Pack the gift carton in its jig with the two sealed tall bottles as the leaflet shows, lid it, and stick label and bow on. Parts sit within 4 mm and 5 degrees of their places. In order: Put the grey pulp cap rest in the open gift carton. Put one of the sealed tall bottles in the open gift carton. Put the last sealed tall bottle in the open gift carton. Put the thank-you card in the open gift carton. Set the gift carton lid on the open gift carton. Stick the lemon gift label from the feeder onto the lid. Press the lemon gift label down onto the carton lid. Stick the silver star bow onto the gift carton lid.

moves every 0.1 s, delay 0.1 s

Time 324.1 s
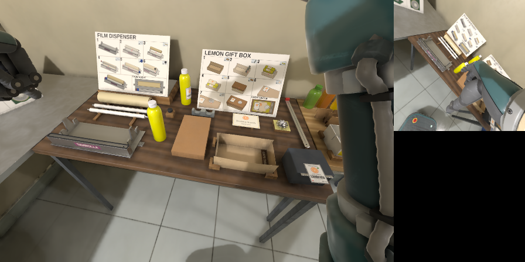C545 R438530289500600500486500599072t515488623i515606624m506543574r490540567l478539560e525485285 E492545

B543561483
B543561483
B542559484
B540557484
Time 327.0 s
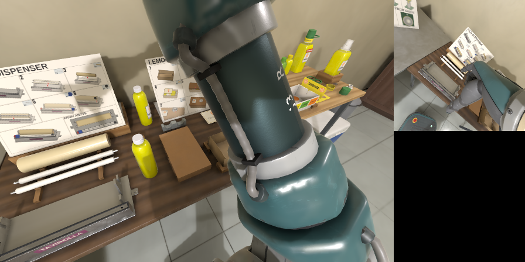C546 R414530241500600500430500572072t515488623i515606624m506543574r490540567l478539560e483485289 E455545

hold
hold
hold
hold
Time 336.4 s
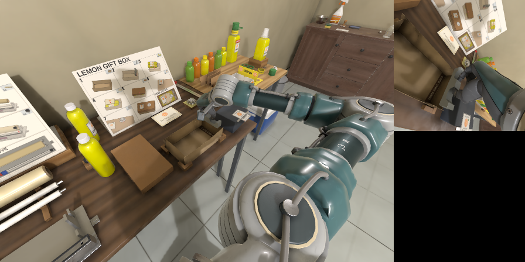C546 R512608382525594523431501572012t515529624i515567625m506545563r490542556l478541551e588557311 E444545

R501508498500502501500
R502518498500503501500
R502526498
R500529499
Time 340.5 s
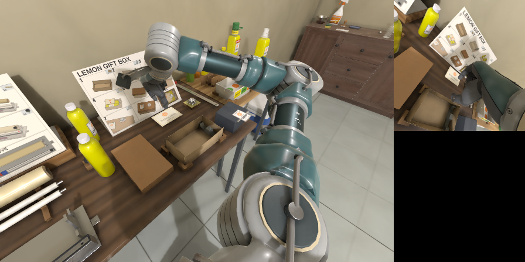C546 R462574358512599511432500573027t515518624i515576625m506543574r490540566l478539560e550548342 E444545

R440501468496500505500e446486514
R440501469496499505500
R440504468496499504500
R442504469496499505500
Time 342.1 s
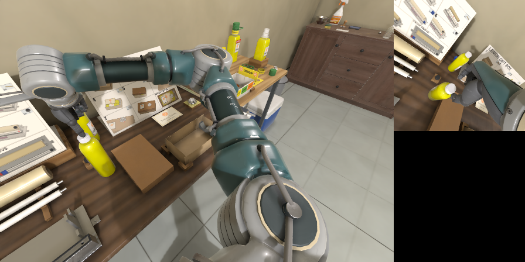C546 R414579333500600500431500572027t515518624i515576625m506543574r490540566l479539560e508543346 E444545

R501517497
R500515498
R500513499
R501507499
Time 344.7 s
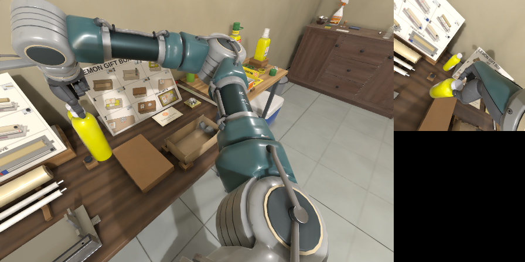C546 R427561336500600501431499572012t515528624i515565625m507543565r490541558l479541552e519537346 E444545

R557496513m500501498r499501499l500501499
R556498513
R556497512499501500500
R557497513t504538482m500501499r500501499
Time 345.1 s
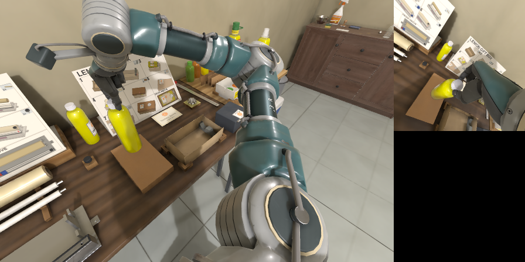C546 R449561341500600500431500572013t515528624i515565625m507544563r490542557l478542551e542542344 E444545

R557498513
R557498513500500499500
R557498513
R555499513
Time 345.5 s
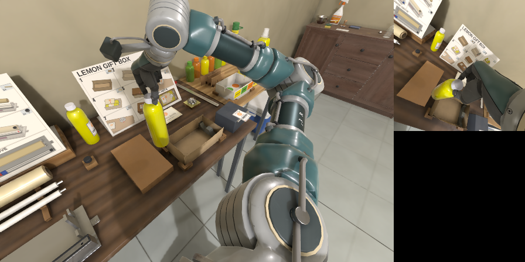C546 R473561347500600500431500573013t515528624i515566625m507545562r490542556l478542551e564549335 E444545

R553502512e543520468
R542507509e534520472
R525514504
R510514501
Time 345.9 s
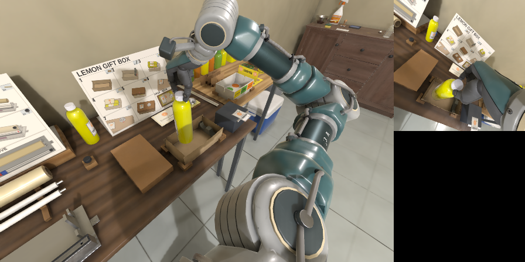C546 R490564351500600500431500573013t515528624i515566625m507545562r490542556l478542551e578557324 E444545

hold
R500500499
hold
hold
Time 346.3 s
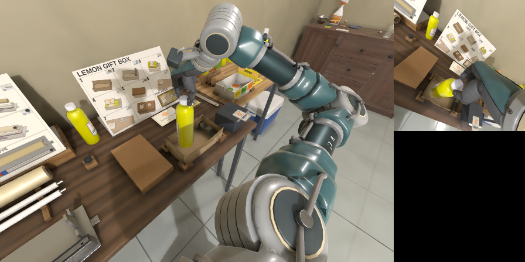C546 R491567351500600500431500573013t515528624i515566625m507545562r490542556l478542551e579557322 E444545

hold
R501508497
R502518495
R502525495
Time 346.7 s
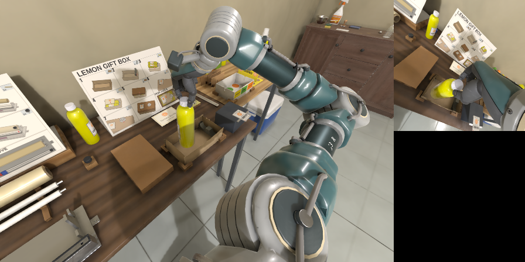C546 R491571351500600500431500573013t515528624i515566625m507545562r490542556l478542551e581558320 E444545

R501527496
R500527497
R500525498
R500518498
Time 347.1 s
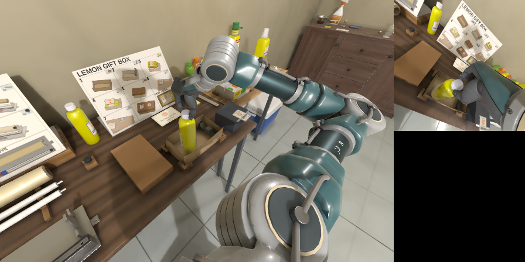C546 R491582350500600500431500573013t515528624i515566625m507545562r490542556l478542551e585559316 E444545

R501512499
R503507501e505505494
R505504503
R510500509501500500500
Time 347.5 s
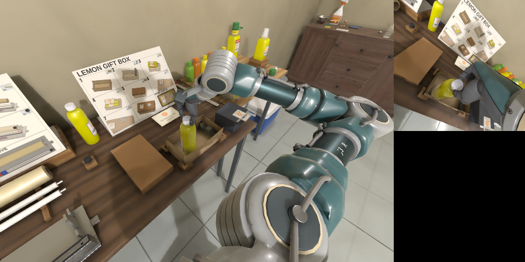C546 R492586351500600500431500573013t514528624i515566625m507545562r490542556l478542551e587560314 E444545

R516499514
R522501520
R525503523500500499500e510506486
R527508525e508507487
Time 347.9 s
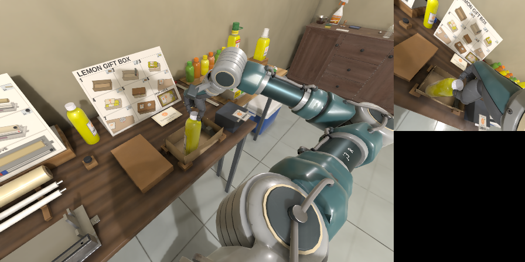C546 R500587359500600500431500573013t515528624i515566625m507545562r490542556l478542551e590561309 E444545

R527512526501500498500e507506488
R527515525
R526518523
R524521522501500499500
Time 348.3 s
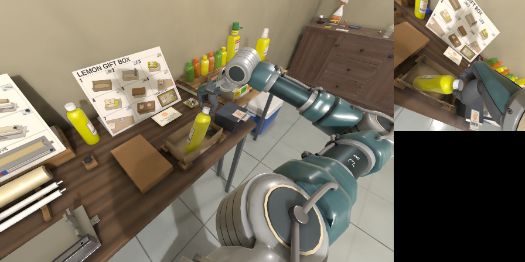C546 R511591370501600501431500573012t515529624i515566625m507545562r490542556l478542551e592563305 E444545

R523524521
R521526519501500498500t504536484i508462481e502505495
R518528516500500497500
R506529507498500492500
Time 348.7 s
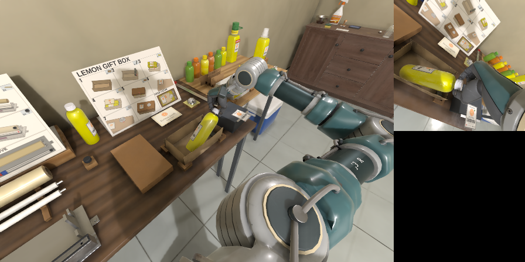C546 R521601379503600502432501573012t515529624i515566625m507545562r490542556l478542551e593564302 E444545

R494530497496500486500
R486528491496501483500
R485526490496501484500
R489524492497501489500
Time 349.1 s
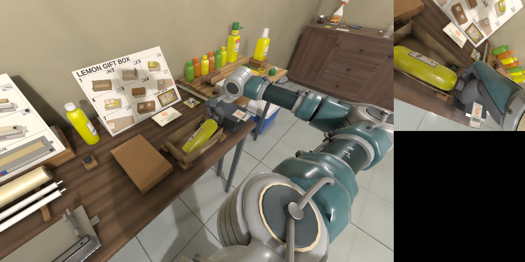C546 R518613377522597495434519573012t515529624i515565625m507545562r490542556l478542551e589558310 E444545

R494523494498500493500e490499513
R497520496499500496500
R497516498500500497500
R498510498
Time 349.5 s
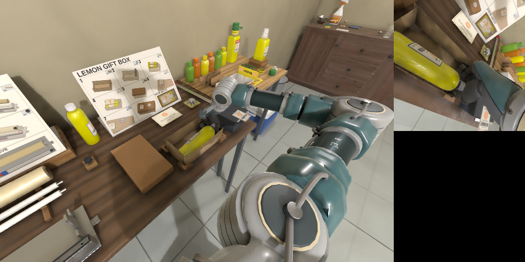C546 R517622375529595492436525573011t514529624i515565625m507545562r490542556l478542551e586558315 E444545

hold
hold
hold
Rt504528490i506471488
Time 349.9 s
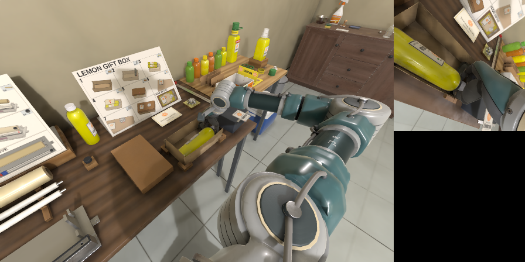C546 R517623375530595493437525573009t514530623i515563624m507545562r490542556l478542551e585558315 E444545

Rt501509498i502492498
Rt500499500i500502500
Rt500498500i500503500
Rt500498500i500503500
Rt500497500i500502500
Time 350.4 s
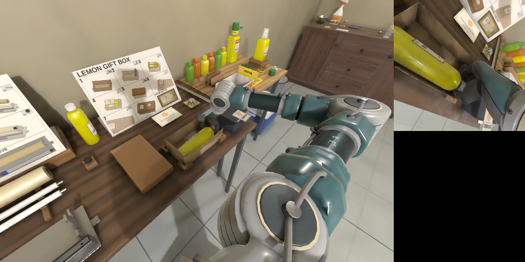C546 R517623375530595493436525573014t514527624i515567625m507545562r490542556l478542551e585558315 E444545

R500500499t500497500i500503500
Rt500496500
R499500498
R498499496t499496500i499504501
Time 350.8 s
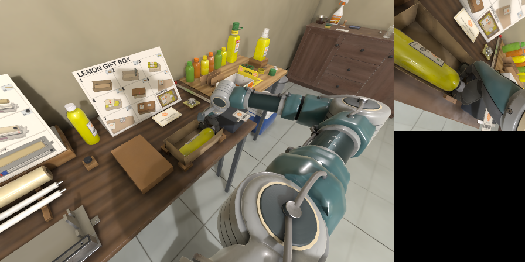C546 R517623375530595493436525573016t514526623i515568625m507545562r490542556l478542551e585558315 E444545

R496498494t499495500
R494499493
R495501494i500504500
R497502495t501495500
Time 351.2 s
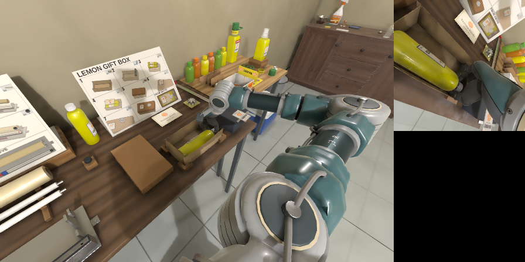C546 R515623374530595493436525573019t512525623i514571625m507545562r490542556l478542551e585558316 E444545

hold
Rt502496500i501501500
Rt502496501i501500500
R500499497
R497490498t503497501
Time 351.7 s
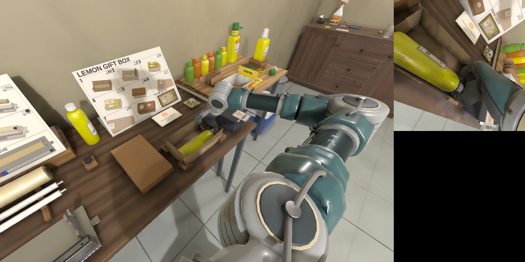C546 R514623373530595493436525573020t512524623i515572625m507545562r490542556l478542551e585558316 E444545

R495478500i501499500
R493464502t501499500i500498500
R493454503t500500501i500497500m500499505r500500503l500499501e496501505
R494443502t500501501i500498500m500498507r500499504l501498505e494502507
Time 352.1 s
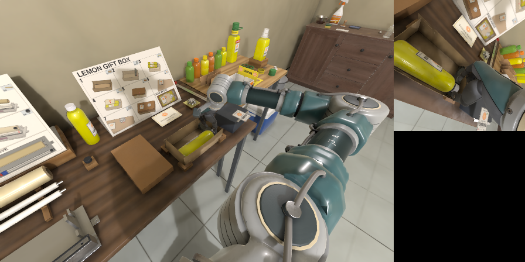C546 R512613374530595493436525573021t515522623i515571625m507545562r490542556l478542551e584557317 E444545

R494436501m500499508r500498507l500499504e491503510
R487435499500500500500i500501500m500500506l500499502
R475439499500500501500m500500505r500501503l500500502
R459452498500500502500m500500502r500500502
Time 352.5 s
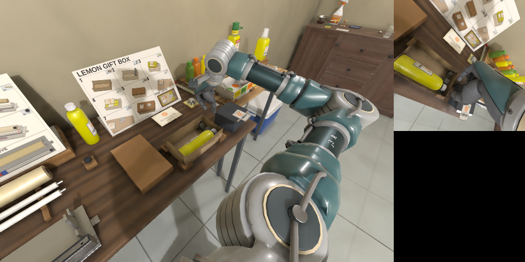C546 R508587375529595493436525573019t515523624i515570625m507544572r490540563l478540555e578556324 E444545

R446466498501500503500m500500502r500500502
R437481498501500504500l500500502
R434492497501500504500
R433498497501500505500
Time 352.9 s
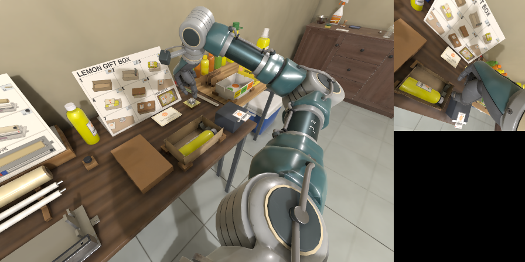C546 R486575374525597494435521573020t515523624i515571625m507543574r490541565l478540558e562550336 E444545

R433499497502499505500r500499501l501500501
R434499496502499505500
R434499496501500505500e451489515
R434500496501500505500l500499501e452487511
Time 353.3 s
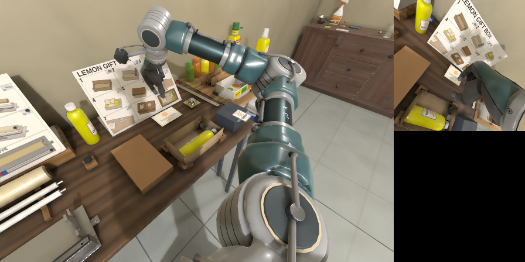C546 R459575374519598496433516573020t515523624i515571625m507543574r490540566l479540559e542545344 E444545

R434499497502500505500e450489508
R434499497502499506500
R433500497502499506500
R434500497502500505500
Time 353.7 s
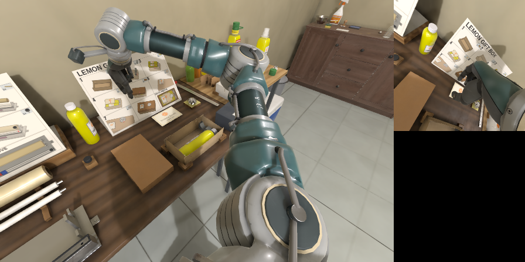C546 R431574373512599497432511572019t515523624i515571625m507543574r490540567l478539560e520541347 E444545

R434500497502500505500
R434499497502499505500
R435499497502499505500e442498486
R438499497502500505500e444497482
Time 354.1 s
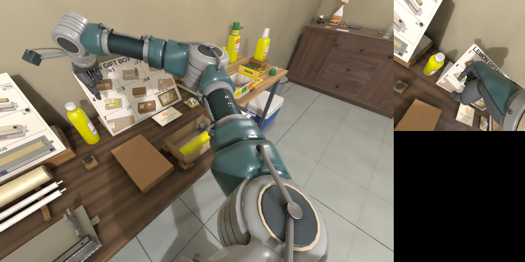C546 R404575373506600498431505572019t515523624i515571625m507543574r490540567l478539560e496540343 E444545

R445500497502500505500e450499480
R461505498
R478509499501500503500
R492507501
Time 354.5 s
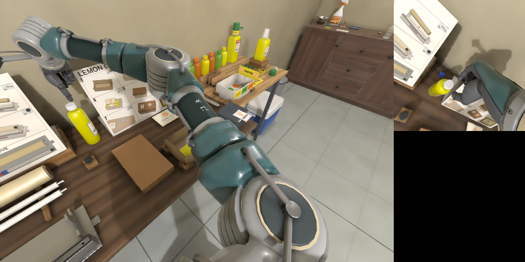C546 R384576372502600499431502572019t515523624i515571625m507543574r490540567l478539560e481541337 E444545

hold
R501499499
hold
hold
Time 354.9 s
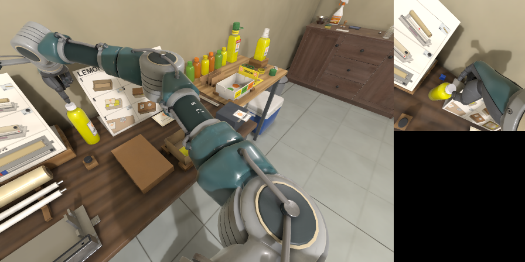C546 R382577373500600500431500572019t515523624i515571625m507543574r490540567l478539560e480542337 E444545

hold
hold
R502499498
hold
hold
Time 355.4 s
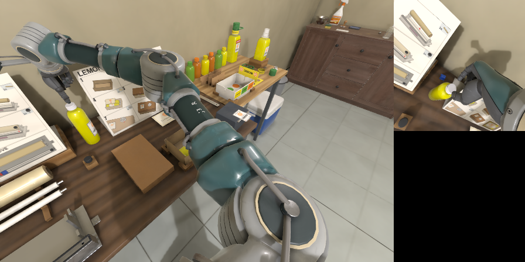C546 R382578373500600500431500572019t515523624i515571625m507543574r490540567l478539560e481542337 E444545

hold
R501506498t500494500i500506500
R502512497
R503517498t500495500
R502516498
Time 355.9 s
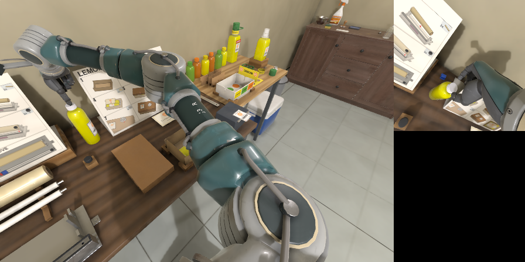C546 R383581372500600500431500572027t515518624i515576625m507543574r490540567l478539560e482544338 E444545

R501515498
R500512497
R500507498
hold
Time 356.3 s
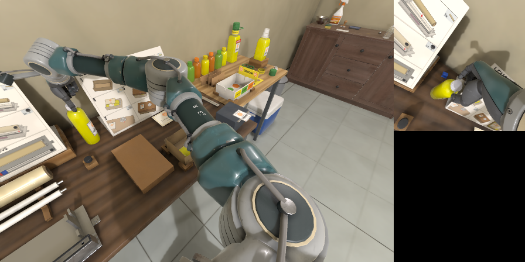C546 R383587372500600500431500572028t515517624i515577625m507543574r490540567l478539560e482546338 E444545

hold
hold
Rt500506500i500496500
hold
Rt500506500i500496500
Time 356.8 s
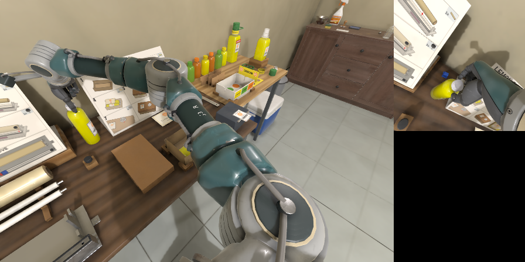C546 R383587372500600500431500572023t515521624i515574625m507543574r490540567l478539560e482546338 E444545

Rt500504500i500496500
Rt500504500
Rt500504500i500496500
Rt500499500i500497500
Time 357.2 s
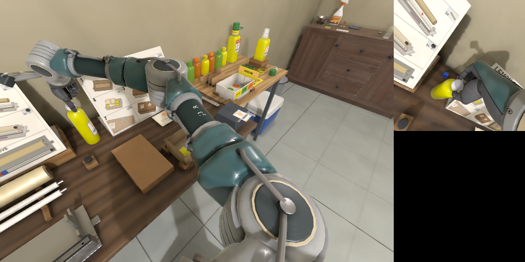C546 R383587372500600500431500572017t515525624i515570625m507543574r490540567l478539560e482546338 E444545

Ri500497500
Ri500496500
hold
Rt500501500i499501500
Rt501515497i501488497m500500498r500501498l501501498
Rt502525493i503478493m500500497r500500497
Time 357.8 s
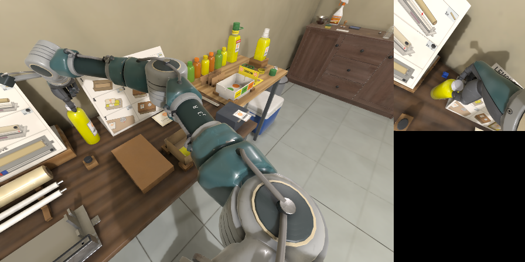C546 R383587372500600500431500572015t515525624i515566625m507543574r490540566l479539559e482546338 E444545

Rt502518495i503483495m500500497r500500497l501500497
R501494498t502520494i503482494m500500497r500500497l501500497
R501484498i503481494m500500497r500500497
R506471498t502523493i503478492m500500497r500500497l500500498
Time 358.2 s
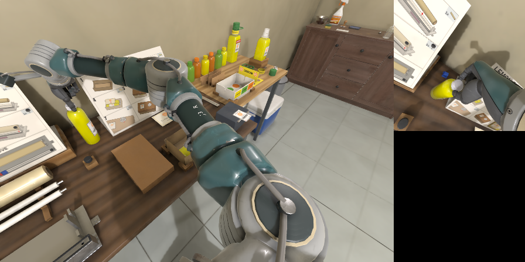C546 R383586372500600500431500572013t515526624i515565625m507544570r490540562l479540556e482546338 E444545

R516461497t503526491i505475490m500500497r500500497l500500498e511483504
R530459495t503530489i505471488m500500497l500500498e526481509
R542464494t504534486i505468485m500500497r500501497l500501498
R550473494t505537484i502464482m500500497l500501498
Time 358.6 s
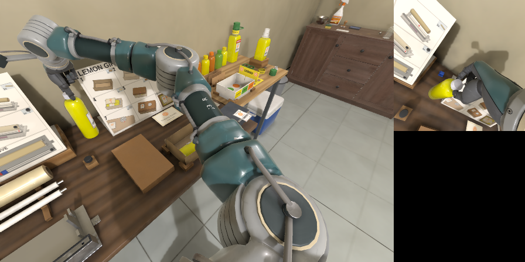C546 R394571371499600500431499572012t514527624i519565625m507544566r490540559l479540553e493539342 E444545

R554484494t507538483i504463481
R555491493m500501498r500501499l500501499
R556494492l500501499
R556495492e554503504
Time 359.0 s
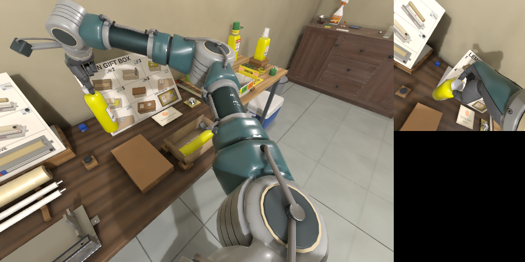C546 R416567368499600501431499572013t515527624i515565625m507545563r490541557l478541552e514540346 E444545

R557495492r499501499
R557495492
R556495493
R556495493
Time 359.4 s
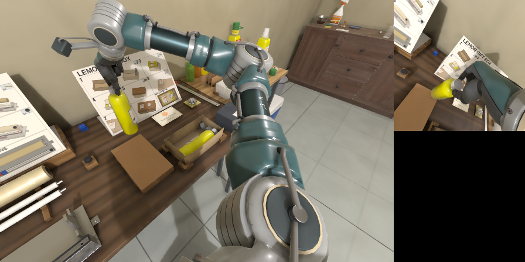C546 R438566366499600501431499572013t516527624i515565625m507545563r490542556l478542551e535542345 E444545

R556495493
R557495493
R557495493
R556497493
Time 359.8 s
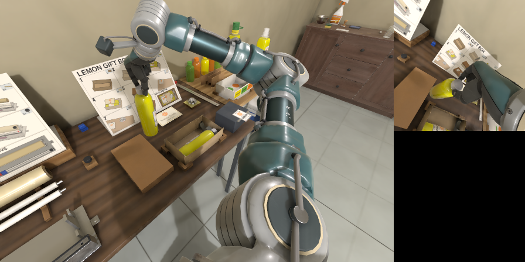C546 R461565363499600501431499572013t516527624i515565625m507545563r490542556l478542551e556547339 E444545

R553501493
R545503493
R534503495
R520502497
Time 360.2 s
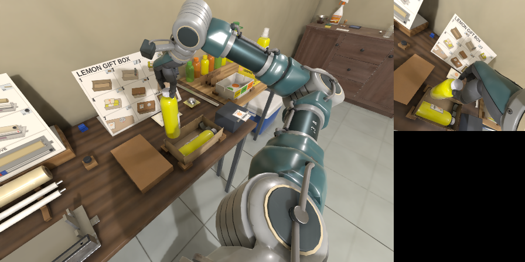C546 R481566361500600501431499572013t516527624i515565625m507545563r490542556l478542551e571552330 E444545

R508500498t503538483r500501499
hold
hold
hold
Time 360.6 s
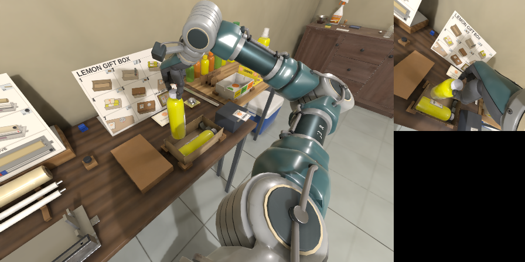C546 R482567361500600500431500572013t516527624i515565625m507545563r490543556l478542551e573553328 E444545

hold
R503505500
R504513502e506506493
R503523501
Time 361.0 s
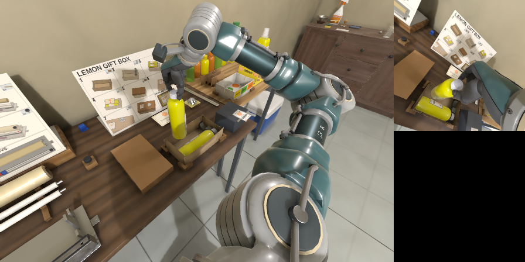C546 R483570362500600500431500572013t516527624i515565625m507545563r490543556l478542551e574554327 E444545

R499527500500500500500
R499530498
R499527498
R500520498
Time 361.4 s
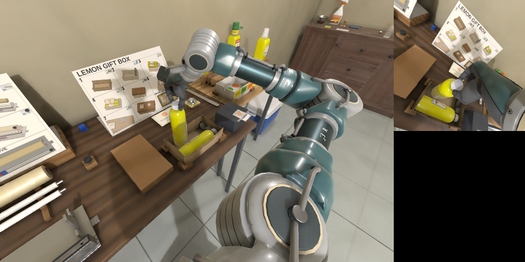C546 R482582362500600500431500572013t516527624i515565625m507545563r490543556l478542551e577555325 E444545

R501513499
R503507501
R506504504
R513501511
